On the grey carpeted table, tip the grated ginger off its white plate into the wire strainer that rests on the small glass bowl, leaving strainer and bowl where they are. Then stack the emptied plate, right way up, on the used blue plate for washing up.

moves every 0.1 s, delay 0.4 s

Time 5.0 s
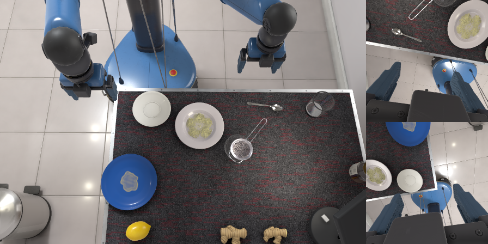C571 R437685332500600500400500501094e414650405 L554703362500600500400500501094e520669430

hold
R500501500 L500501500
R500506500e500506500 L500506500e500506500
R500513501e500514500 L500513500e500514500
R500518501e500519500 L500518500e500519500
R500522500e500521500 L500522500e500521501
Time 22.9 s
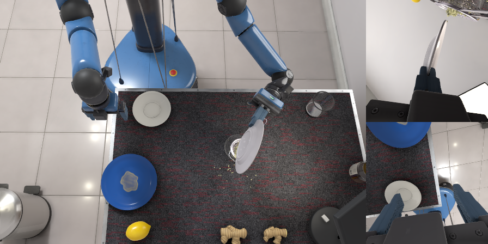C571 R438725332500600500400500501094e414690405 L555731325445490417581518444003e538701426

L464503492491503485500
L463505492492503485500
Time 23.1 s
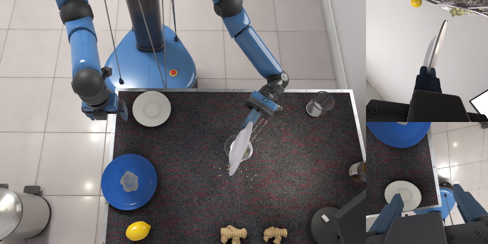C571 R437725332500600500400500501094e414690405 L546731322441492419581501441003e534702426

L463505491492503484500
L462506491491503484500
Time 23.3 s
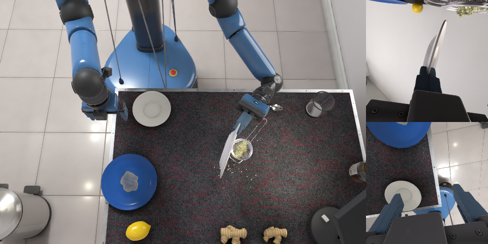C571 R437725332500600500400500501094e414690405 L538731320439495421578486440003e531704427

L462506490491503485500
L462508490491504485500
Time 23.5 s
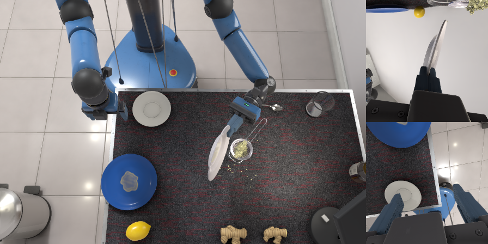C571 R437725332500600500400500501094e414690405 L532732319437497422576476439003e527705427

L461508491491504484500
L461508491491503484500
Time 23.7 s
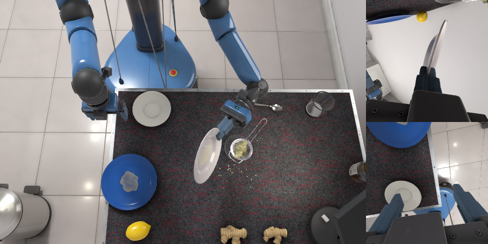C571 R437725332500600500400500501094e414690405 L524734317435501424571464439003e524706427

L462508491491503485500
L463509491492503485500
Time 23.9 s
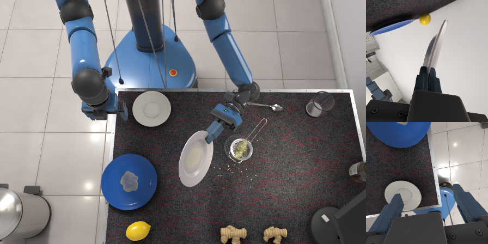C571 R437725332500600500400500501094e414690405 L513736314433506426562448441003e520707426

L464509491492503485500
L465509491491503484500
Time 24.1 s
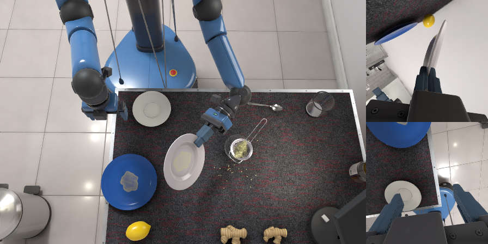C571 R437725332500600500400500501094e414690405 L505738311432510427552437443003e517707425

L466510491491503484500
L468510492491503485500
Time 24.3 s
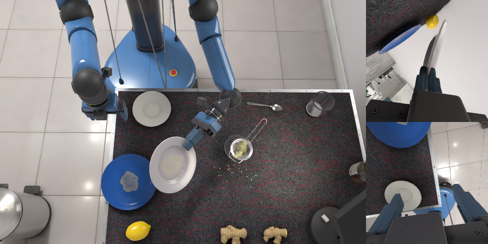C571 R437725332500600500400500501094e414690405 L496740309432513428543428446003e514707424

L469510492491503485500
L470510493491503484500
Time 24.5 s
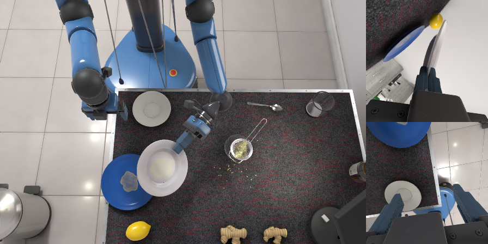C571 R437725332500600500400500501094e414690405 L488743307432518429532420449003e511707423

L472510494492503484500
L475509494492504485500
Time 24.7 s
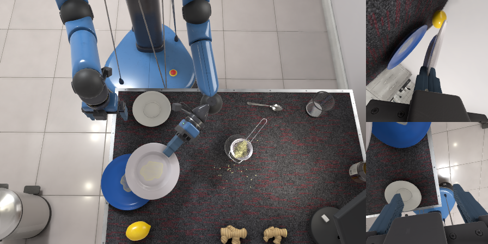C571 R437725332500600500400500501094e414690405 L480745305433522429520413454003e508706421

L479507494492503487500
L485506497494502490500
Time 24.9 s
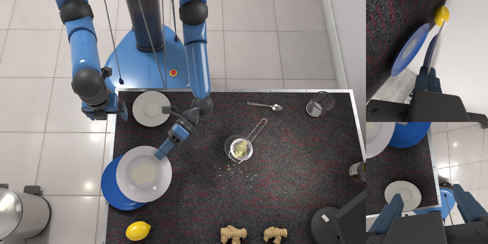C571 R437725332500600500400500501094e414690405 L473748303434525429508409460003e505705419

L491503498496501494500
L496500500498501498500
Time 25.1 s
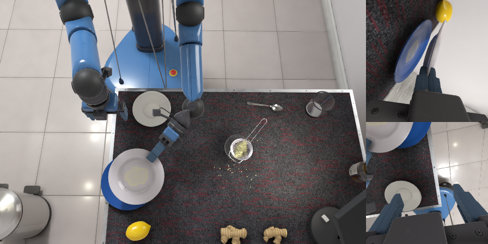C571 R437725332500600500400500501094e414690405 L467751301436530429495406465003e502704418

hold
hold
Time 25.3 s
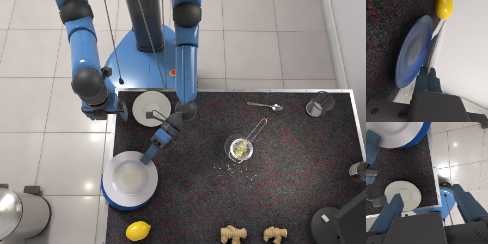C571 R437725332500600500400500501094e414690405 L463752300437532429486406470003e500703415

hold
hold
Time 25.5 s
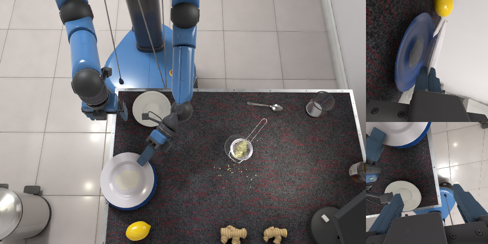C571 R437725332500600500400500501094e414690405 L459754299439534428478406474003e499702414

hold
hold
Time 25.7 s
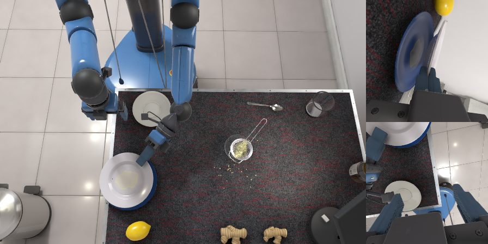C571 R437725332500600500400500501094e414690405 L459754299439534429478406474003e499702414

L500502500
L501506500
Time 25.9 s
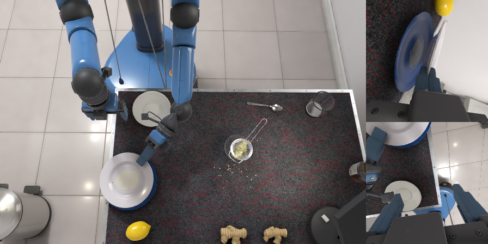C571 R437725332500600500400500501094e414690405 L459754299439534429478406474003e499702414

L501508500
L500509501
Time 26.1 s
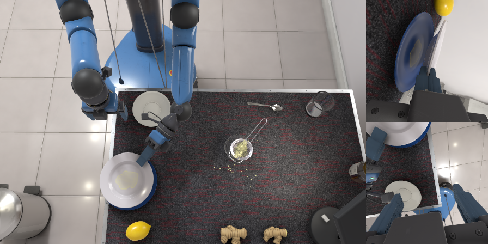C571 R437725332500600500400500501094e414690405 L459754299439534429478406474003e499702414

L500509501
L500507501
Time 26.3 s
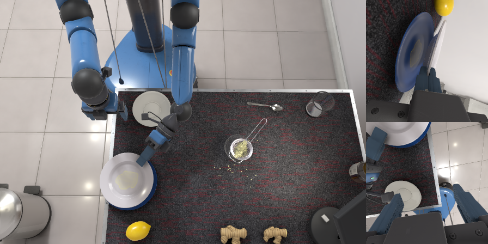C571 R437725332500600500400500501094e414690405 L459755299439534429478406474003e499702414

L500505501
L500503500
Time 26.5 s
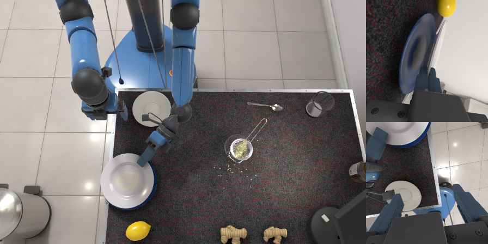C571 R437725332500600500400500501094e414690405 L459757299439534429478406474003e499700412

L500501501
L500499501
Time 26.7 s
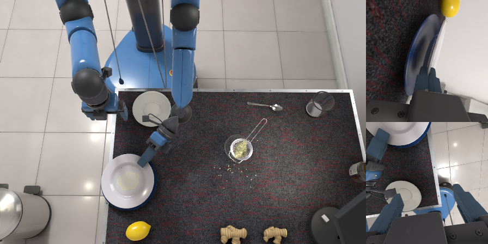C571 R437725332500600500400500501094e414690405 L459759299439534429478406474003e499699410

hold
hold
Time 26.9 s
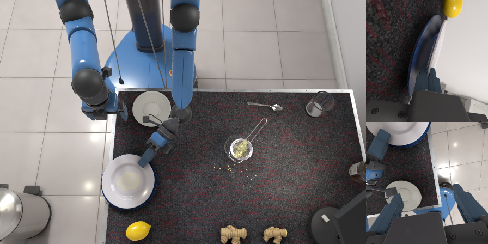C571 R437725332500600500400500501094e414690405 L459761299439534429478406474003e499697408

L500499501500500499516
L499498501
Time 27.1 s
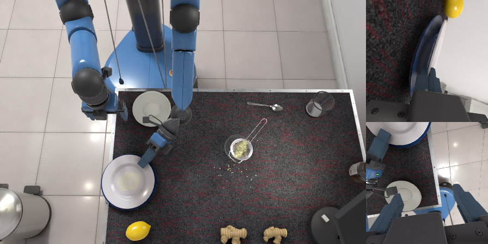C571 R437725332500600500400500501094e414690405 L459761299439534429478406474003e499696407

L498496501504500497500
L498496501508501493500
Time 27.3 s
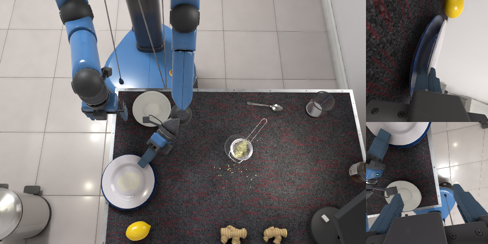C571 R437725332500600500400500501094e414690405 L459762299439534429478406474003e499696406

L500496500510500491500
L501497500511499491500
